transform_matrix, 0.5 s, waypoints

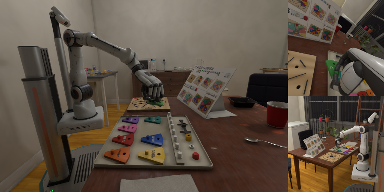R 473 -342 88, -1 -1 -100, 66 -75 0, 1, tips 24 48 154, 26 76 156, 9 64 90, -14 59 80, -31 59 72. Base. Camera 214 -1045 336, 27 93 -26, 96 -29 -4
matrix: 0.751 0.660 -0.005 0.473 0.660 -0.751 -0.010 -0.342 -0.010 0.004 -1.000 0.088; gripper: 0.001; thumb: 0.024 0.048 0.154; index: 0.026 0.076 0.156; middle: 0.009 0.064 0.090; ring: -0.014 0.059 0.080; little: -0.031 0.059 0.072
base: 0.000 0.000 0.000

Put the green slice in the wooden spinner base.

matrix: 0.753 0.658 0.000 0.538 0.658 -0.753 0.000 -0.222 0.000 0.000 -1.000 0.096; gripper: 0.000; thumb: 0.025 0.055 0.151; index: 0.027 0.069 0.152; ring: -0.015 0.060 0.080; little: -0.030 0.058 0.073
